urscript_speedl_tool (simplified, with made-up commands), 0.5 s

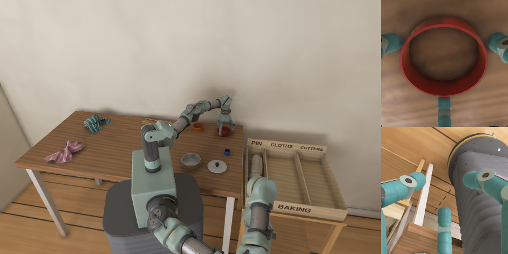R 214 838 535, -1 100 0, -98 -1 18, 49, tips 0 -32 146, 28 16 147, -28 16 146. L 221 1000 1455, 0 100 0, 100 0 0, 104, tips 0 60 147, 51 -29 147, -52 -30 147. Base. Camera 1880, -1 55 83, 100 2 0

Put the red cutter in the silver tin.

right: speedl(in_tool([0.000, 0.000, 0.000, 0.00, 0.00, 0.00]), a=5)
right: rq_move(167)
right: set_thumb([0.000, 0.000, 0.000])
right: set_index([0.000, 0.000, 0.000])
right: set_middle([0.000, 0.000, 0.000])
left: speedl(in_tool([0.000, 0.000, 0.000, 0.00, 0.00, 0.00]), a=5)
left: rq_move(115)
left: set_thumb([0.000, -0.016, 0.000])
left: set_index([-0.026, 0.012, 0.000])
left: set_middle([0.023, 0.013, 0.000])
set_base([0.000, 0.000, 0.000])
